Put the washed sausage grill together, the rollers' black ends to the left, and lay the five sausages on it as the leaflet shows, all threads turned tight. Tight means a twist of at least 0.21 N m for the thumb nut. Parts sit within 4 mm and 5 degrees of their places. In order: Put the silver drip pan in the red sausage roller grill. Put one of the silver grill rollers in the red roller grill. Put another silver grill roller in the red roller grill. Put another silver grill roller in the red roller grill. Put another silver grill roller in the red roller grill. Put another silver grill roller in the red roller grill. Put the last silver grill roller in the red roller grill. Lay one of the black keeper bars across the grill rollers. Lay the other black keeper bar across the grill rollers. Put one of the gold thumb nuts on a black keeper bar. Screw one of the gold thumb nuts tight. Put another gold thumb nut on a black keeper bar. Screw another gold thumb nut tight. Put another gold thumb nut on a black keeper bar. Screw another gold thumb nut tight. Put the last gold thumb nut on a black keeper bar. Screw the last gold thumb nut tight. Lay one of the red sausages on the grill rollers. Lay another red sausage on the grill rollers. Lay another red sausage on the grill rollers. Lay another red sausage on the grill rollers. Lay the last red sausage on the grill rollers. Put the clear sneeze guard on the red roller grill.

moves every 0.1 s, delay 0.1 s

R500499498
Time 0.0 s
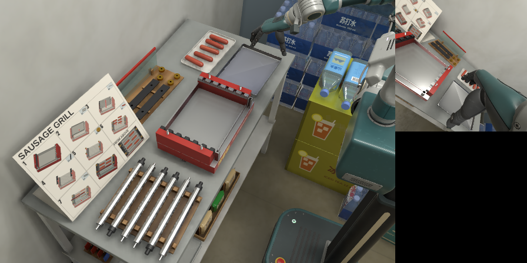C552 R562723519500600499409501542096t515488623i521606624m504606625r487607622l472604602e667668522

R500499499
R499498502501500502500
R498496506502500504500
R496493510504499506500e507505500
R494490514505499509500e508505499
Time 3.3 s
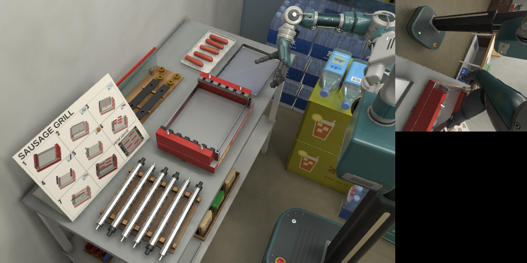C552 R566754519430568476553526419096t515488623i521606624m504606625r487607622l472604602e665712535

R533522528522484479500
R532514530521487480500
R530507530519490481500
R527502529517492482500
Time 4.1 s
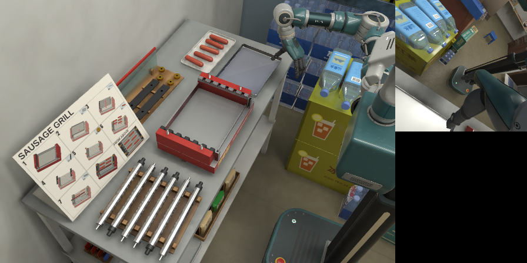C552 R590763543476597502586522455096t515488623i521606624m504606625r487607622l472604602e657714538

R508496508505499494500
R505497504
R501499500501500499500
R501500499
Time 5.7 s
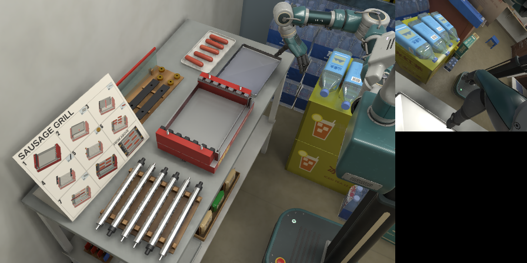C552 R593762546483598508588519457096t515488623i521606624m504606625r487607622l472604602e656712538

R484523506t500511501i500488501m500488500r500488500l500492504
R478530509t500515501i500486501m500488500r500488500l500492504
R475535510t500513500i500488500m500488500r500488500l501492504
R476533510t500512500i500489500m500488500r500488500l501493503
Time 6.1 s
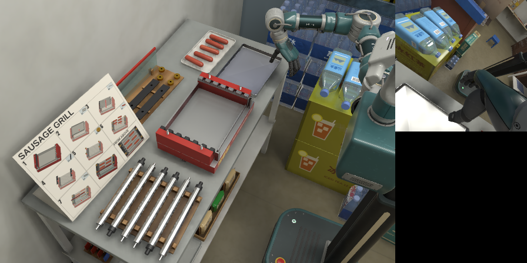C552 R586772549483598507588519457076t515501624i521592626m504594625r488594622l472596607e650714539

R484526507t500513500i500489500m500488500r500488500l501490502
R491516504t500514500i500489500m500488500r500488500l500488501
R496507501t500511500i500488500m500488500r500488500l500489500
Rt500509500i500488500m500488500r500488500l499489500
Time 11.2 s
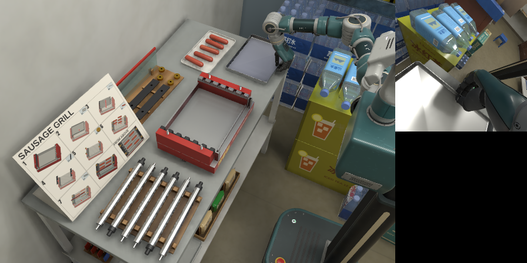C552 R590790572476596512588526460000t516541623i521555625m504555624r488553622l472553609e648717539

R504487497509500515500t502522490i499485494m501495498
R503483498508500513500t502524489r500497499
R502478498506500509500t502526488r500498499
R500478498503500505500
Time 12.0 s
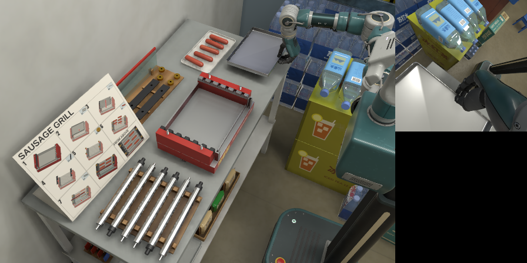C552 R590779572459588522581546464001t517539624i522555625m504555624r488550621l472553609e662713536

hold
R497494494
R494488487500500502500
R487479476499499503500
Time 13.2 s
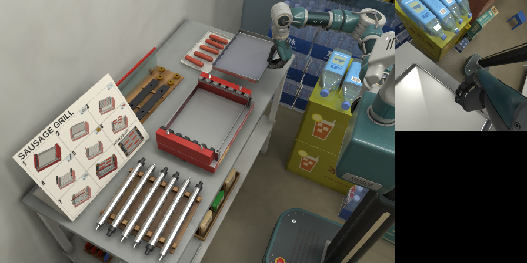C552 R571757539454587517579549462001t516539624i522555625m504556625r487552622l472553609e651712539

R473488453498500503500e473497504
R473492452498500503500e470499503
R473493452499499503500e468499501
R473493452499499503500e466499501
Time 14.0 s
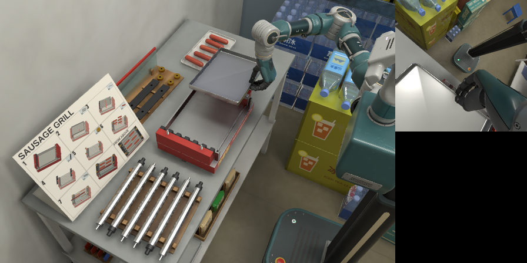C552 R550752503449585513576551460001t516539624i522555625m504556625r487552622l472553609e626711539

R473493452e458498489
R473494452499500503500e458498487
R473497452e457499484
R475503456499500503500e463501484
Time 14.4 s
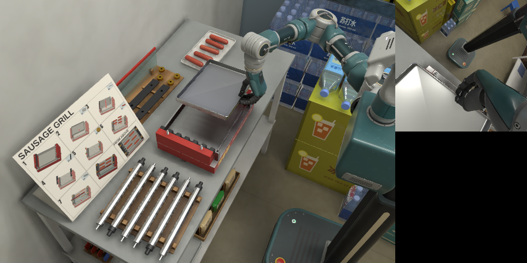C552 R539750484448585510575552459001t516539624i522555625m504556625r487552622l472553609e608710535

R478509460499499503500e467504484
R485512471499499503500t501528486i498485493m500493497e479505489
R491510481
R497506492499500502500
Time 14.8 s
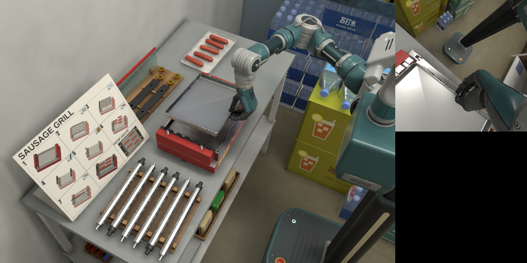C552 R531754470446584509575552459001t516539624i521555625m504556625r487552622l472553609e594711528

R499501497
Rt502527487r501496498
hold
hold
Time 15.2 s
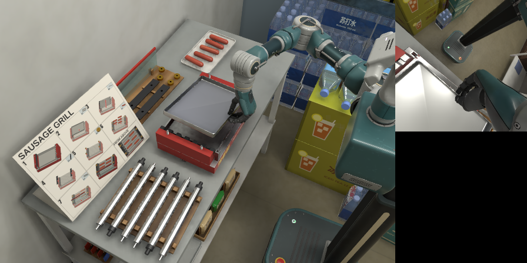C552 R530755469446584508574552458001t516540624i520555625m504555624r488550621l472553609e593712527

R500502500500499502500t501527487m501494498r500499500
R500505501499498502500
R500510502499497502500t500527486r499501501
R500514502499497502500r500499499
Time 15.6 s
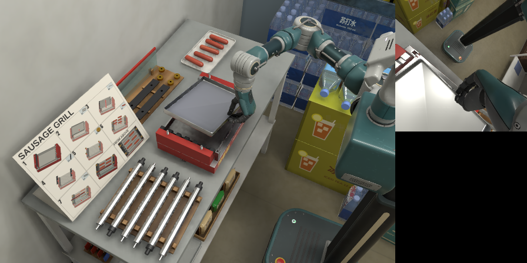C552 R530757469444583505575552459001t517540624i520555625m505555625r488549621l472553609e595713528

R500518501499498502500
R501520500
R502519500
R502517501501501501500
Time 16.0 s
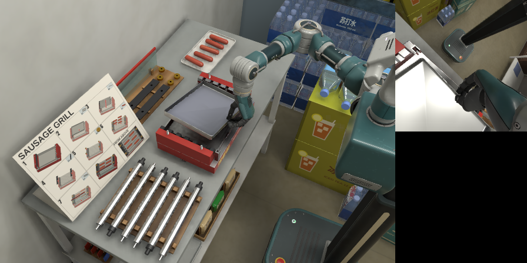C552 R530764470444582503575552459000t517540624i520556625m505555625r488548620l472553609e596717529

R503511504501502501500
R505507507501503501500
R505505508502503500500
R503506506503502499500
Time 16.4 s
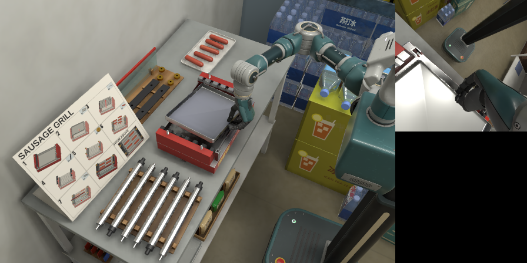C552 R531769472444582504574553458000t516540624i520555625m505555625r488549620l472553609e598719530

R500507503504501499500
R499509500505500498500
R499508499505500498500t501527487i500486494
R499505499504500499500
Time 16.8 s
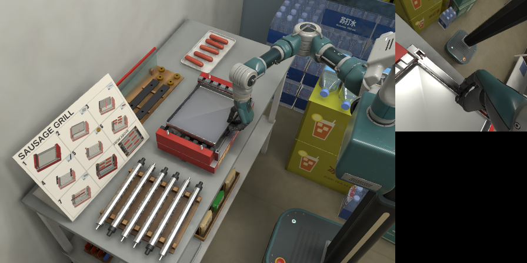C552 R531773474447584509575552460001t515539624i520554625m505555625r488550621l472553609e598720529

hold
hold
R501499499
hold
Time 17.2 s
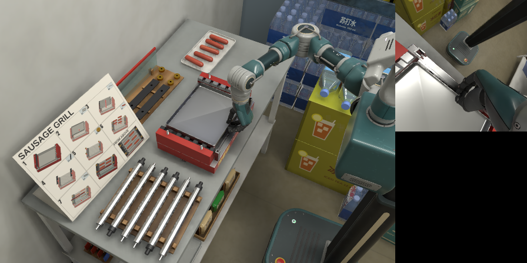C552 R530774474447584511576552461001t516539624i523554625m505555625r488550621l472553609e596720528

hold
R500500498502500500500
R499502498502501498500
R498504498503501496500
R497505497503501495500
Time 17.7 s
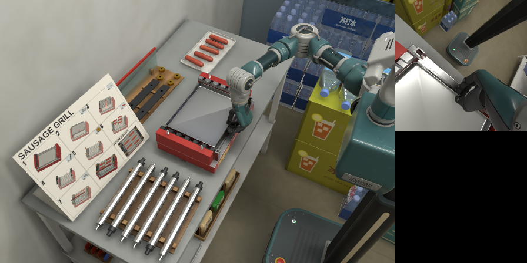C552 R530775474449585512577551461001t516539624i523554625m505555625r488550621l472553609e595720528

R497505496502501493500
R497504497500501491500
R497503499498500489500
R498502500496499487500
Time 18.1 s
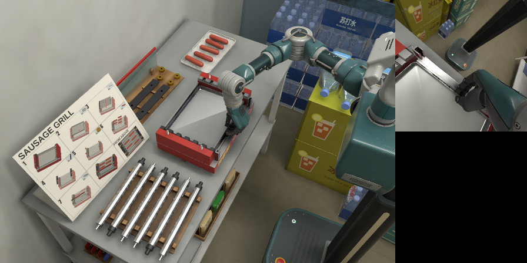C552 R529777473460591514582542461000t516539624i523554625m505555625r488550621l472553609e589721524

R498501499496499488500
R499501499497499491500t501521491i498489496m500497498
R500500499499500495500t500507498i499496499m500499500r500499500
Rt500499500i500501500m500501500r500501500l500501500
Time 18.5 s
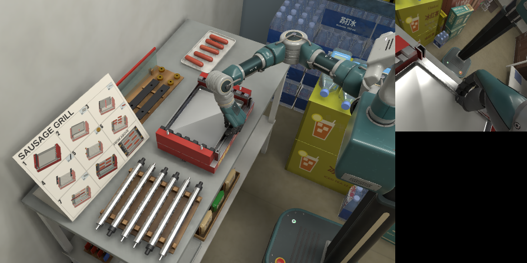C552 R529778473474596508588527460000t516540623i523554625m505554624r488550621l472553609e585722520

Rt500498500i500502500m500502500l500502500
Rt500498500i501503500m500503500r500502500l500503500
Rt500498499i501504500m500504500r500503500l500503500
Rt500495500i501507501m500506501r500507500l500506500
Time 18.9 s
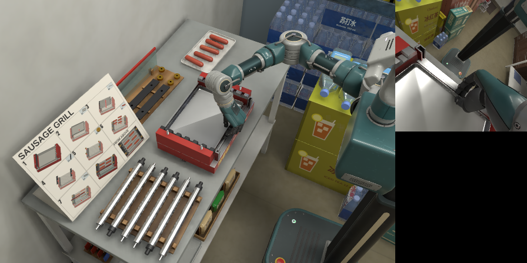C552 R529778474475597508588526460004t516537624i523555624m505556625r488552621l472555609e584722520

Rt499495500i500508501r500508500l500507500
Ri499509501r500508501l500506500
Ri498509501m499502500l500505500
Ri498508501m499502500
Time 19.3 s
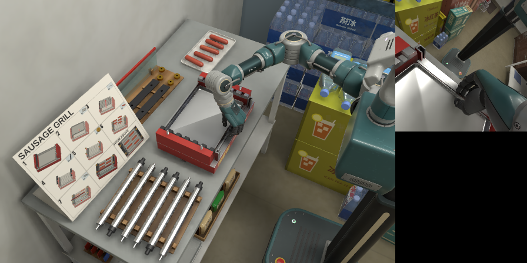C552 R529778474475596508588526460013t515532624i522560624m505561625r488561621l472562609e584722520

Ri498507502m499502500r500501500
R500500498i499507502m500501500
Ri500498501
Ri501495500m500501501
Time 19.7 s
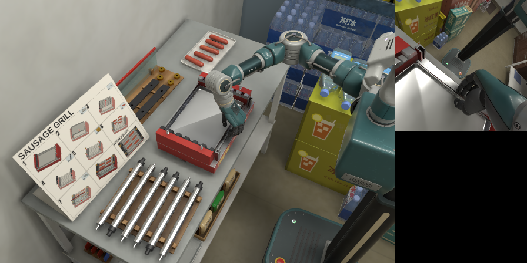C552 R529778473475597508588526460018t515532624i520568626m504562625r488562621l472565609e584722520

Ri501495499m500501501
hold
hold
Ri500499500
hold
R501501499m500502501
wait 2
R500496499i500501500
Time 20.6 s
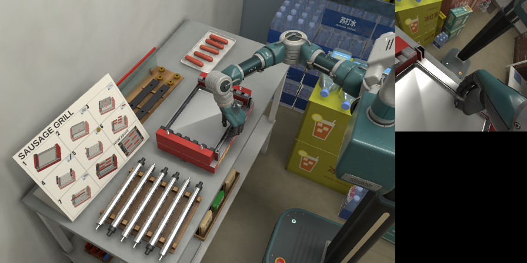C552 R529778473475596508588526460015t515532624i521562625m504562625r488562621l472565609e584722520

R500490499
R500479498499500500500
R500469497m500499499
R499459498e499479501
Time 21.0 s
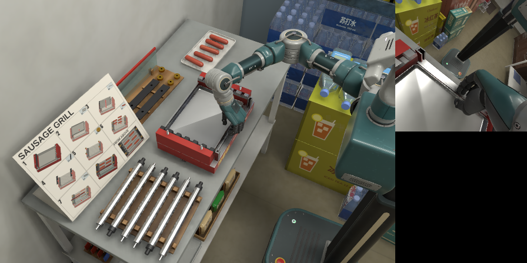C552 R529774473475597508588526460016t515532624i521563625m504564626r488562621l472565609e584720520

R500456498e498468501
R500463499
R501475499500500500500
R500487499
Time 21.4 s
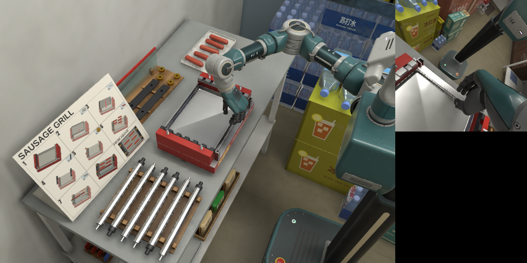C552 R529757473475597508588526460016t515532624i521563625m504562625r488562621l472565609e584709520

hold
hold
hold
B502503501
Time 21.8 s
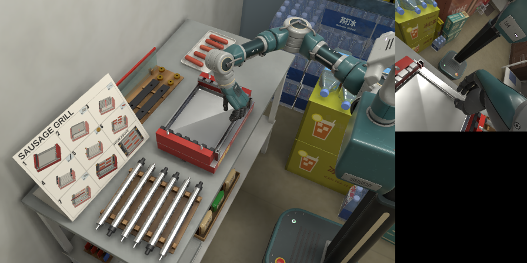C552 R528755473475597507588526460016t515532624i521563625m504562625r488562621l472565609e584708520

B507512505
B515524511
B523537517
B530547521
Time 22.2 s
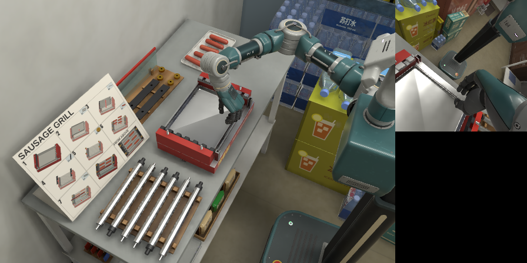C552 R522755468475597507589526461016t515532624i521563625m504562625r488562621l472565609e578708517

B533554523
B534555523
B532552522
B528546520
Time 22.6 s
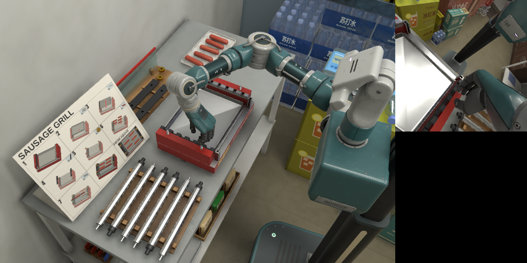C552 R497755446475597506591526467016t515532624i521563625m504562625r488562621l472565609e551709500

B522536516
B515524511
B507511505
hold
